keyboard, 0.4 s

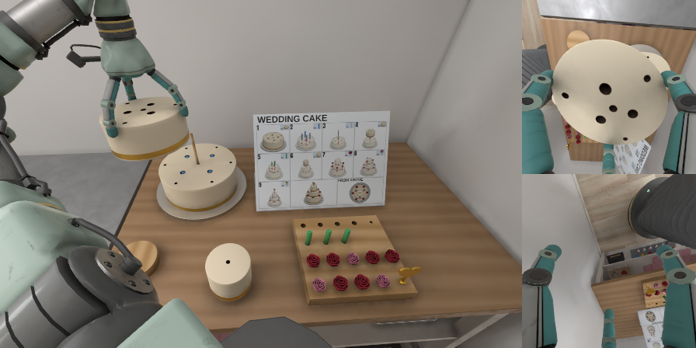R 504 247 -52, 0 100 0, -74 0 67, 142, tips 0 -82 147, 71 41 147, -71 41 147. L -254 248 497, 0 100 -1, -61 0 80, 142, tips 0 84 143, 73 -41 143, -73 -42 143. Base. Head 42 40. Camera 606, 0 64 76, 100 0 0

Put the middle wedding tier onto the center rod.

L> d21 r8 w58 q4 x6
